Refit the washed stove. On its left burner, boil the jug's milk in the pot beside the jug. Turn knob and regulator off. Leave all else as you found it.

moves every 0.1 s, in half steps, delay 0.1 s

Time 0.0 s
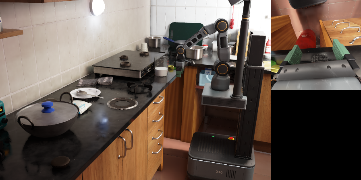C520 R584668798500600501470501405094e653571786

hold
R500496500
R500490500e500490500
R500480500e498478501
R500470500e498466501
R500460500e500460500
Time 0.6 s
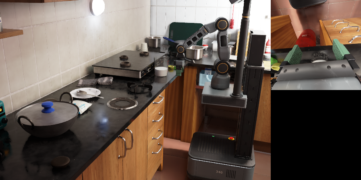C520 R584666798500600501470501405094e653569786

R500452500e504458499
R500448500e506458498
R500454500e503458501
R500456500e500458500
R500458500e500458500
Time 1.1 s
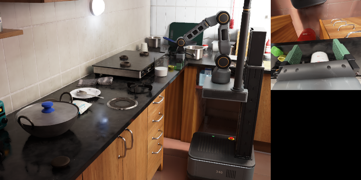C520 R584652798500600501470501405094e654557786

R500460500e498458501
R500462500e498460501
R500458500e500460500
R500458500e500460500
R500460500e500460500
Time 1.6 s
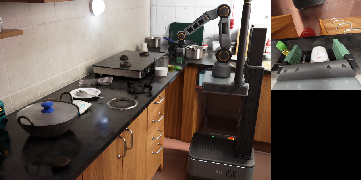C520 R584640798500600501470501405094e654546786

R500460500e500460500
R500462500e498460501
R500462500e498460501
R500458500e500460500
R500458500e500460500
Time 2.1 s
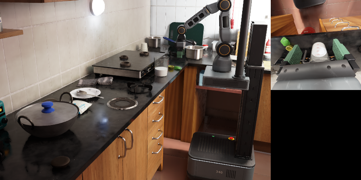C520 R584629798500600501470501405094e654535786

R500462500e498460501
R498462501e498460501
R500460500e500460500
R500462500e500460500
R500468500e496460501
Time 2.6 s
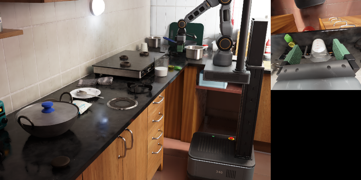C520 R584618798500600501470501405094e654524786

R500478500e491466501
R500490500
hold
hold
hold
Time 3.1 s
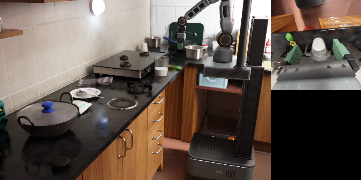C520 R584614798500600501470501405094e653517786

hold
E498500
E483501
E456503
E423506
E393509
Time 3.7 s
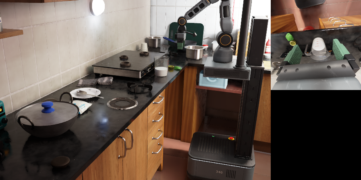C520 R584614798500600501470501405094e653517786

E370511
E356512
E353511
E361511
E379509
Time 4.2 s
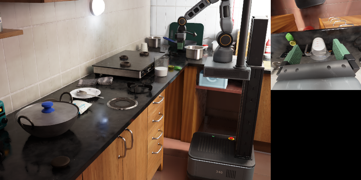C520 R584614798500600501470501405094e653517786

E407507
E442505
hold
hold
hold
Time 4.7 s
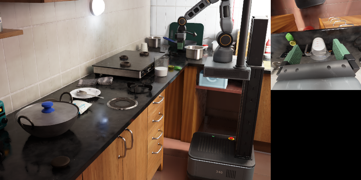C520 R584614798500600501470501405094e653517786

hold
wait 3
E509499
E527499
E553499
E580499
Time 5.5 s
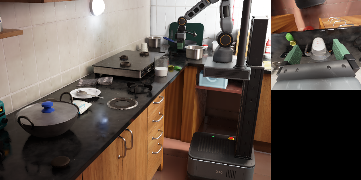C520 R584614798500600501470501405094e653517786

E606499
E629499
E647499
E660499
E669499
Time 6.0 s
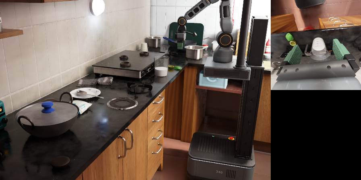C520 R584614798500600501470501405094e653517786

E670498
E667498
E658498
E641499
E620499
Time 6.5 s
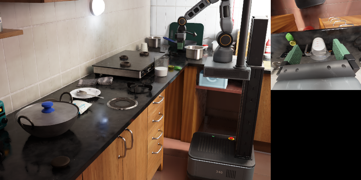C520 R584614798500600501470501405094e653517786

E597499
E570499
E541500
hold
hold
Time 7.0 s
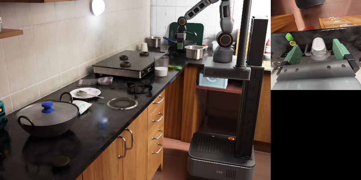C520 R584614798500600501470501405094e653517786

hold
hold
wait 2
R520508528500512500460
R542518557500524500460
R559524580500534500460
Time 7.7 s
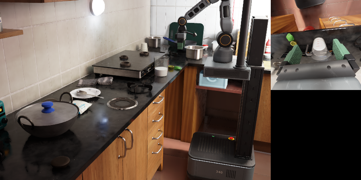C520 R586615800500600501466501406094e654517786

R570528593500540500460
R577532599500544500460
R579534597502546500460
R580536594502546499463
R581536592502548499500
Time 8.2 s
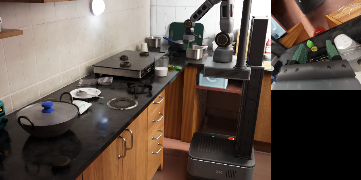C520 R605623825499600500434499425054e656517788

R585538591502550499500
R588540587500548498500
R588538585500546498500
R591536584502544499500
R593536584502542499500
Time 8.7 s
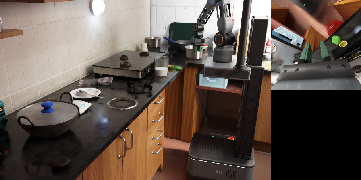C520 R628634849500600499408499462026e653519800

R593536584502540499500
R593534584502538499500
R595532583500536498500
R596530581500534498500
R597530583502534499500
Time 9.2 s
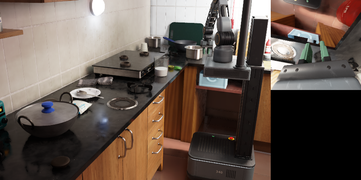C520 R653643871499600499400499498026e657525820

R597532583502534499500
R596534581500532498500
R594538580500530498500
R587542575502528499500
R565540555502522499500
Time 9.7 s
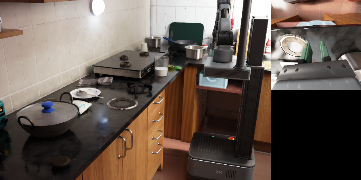C520 R679652893500600499404500528026e669538838

R539534534500514498500
R519520517
hold
R501500502502500500500
hold
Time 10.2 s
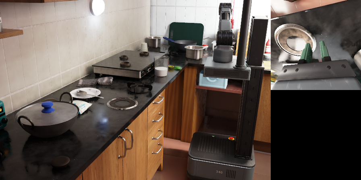C520 R689659901500600500408500539026e675547845

R500502500
hold
hold
hold
R507514506
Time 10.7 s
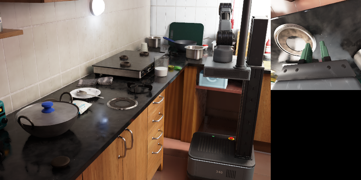C520 R689659901500600500408500539026e675547845

R512528509
R514536510
R512536509
R507530506
R503524503
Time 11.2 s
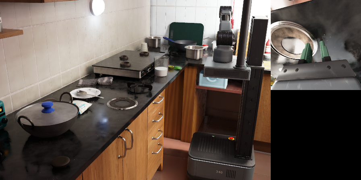C520 R692667903500600500408500539026e677553849

R502518500
R500514500
hold
hold
R500502500500500500473
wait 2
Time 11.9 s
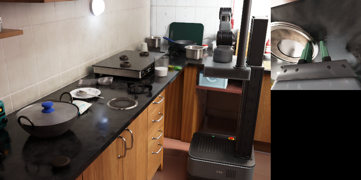C520 R693671903500600500408500539026e678556851

hold
hold
R498502500
hold
hold
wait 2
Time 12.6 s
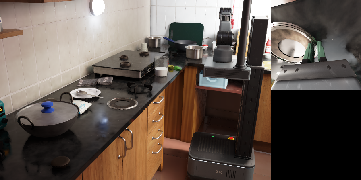C520 R693671903500600500408500539013e678556851

R498474500
R490444498500496500500
R462426489500478500500
R431428477498460500500
R414444471498450500500
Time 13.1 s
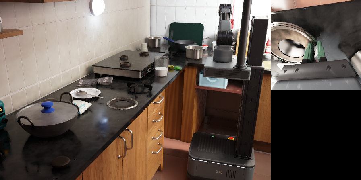C520 R687659902500600500404500528013e675549846

R407462469500444500500
R405474469500442500500
R402478470500442500500
R404480471500444500500
R402482470500444500500
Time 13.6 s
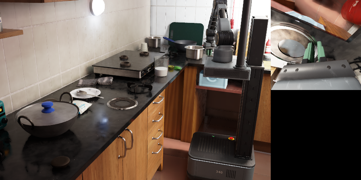C520 R664650894500600500402500481013e662537837

R402482472498444501500
R401482474498442501500
R399482475500442500500
R398480479502442500500
R399476484500444502500
